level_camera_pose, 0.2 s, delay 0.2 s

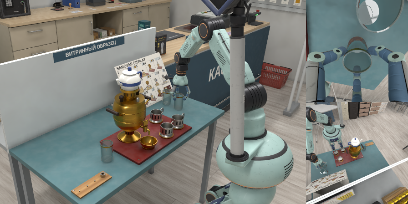R 188 815 1728, 0 100 0, 78 0 63, 52, tips 0 -34 146, 30 17 146, -29 17 146. Base. Camera 879, 2 44 90, 100 -3 0
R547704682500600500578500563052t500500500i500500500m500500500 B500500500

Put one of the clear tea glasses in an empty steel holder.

R547697681499600500578500563037t500513496i483490494m517490494
